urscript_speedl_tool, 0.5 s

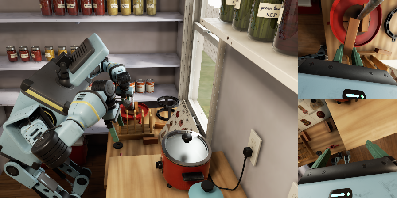R -126 635 924, 26 97 -2, -7 0 -100, 110. L -148 823 1543, 3 97 24, 99 1 -13, 25. Base. Camera 1004, 0 46 89, 100 -1 0

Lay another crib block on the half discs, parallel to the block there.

speedl(in_tool([0.000, 0.000, 0.000, 0.00, 0.00, 0.00]), a=5) # right
rq_move(0) # right
speedl(in_tool([0.087, -0.012, 0.122, 0.10, 0.00, -0.38]), a=5) # left
rq_move(217) # left
set_base([0.000, 0.000, 0.000])
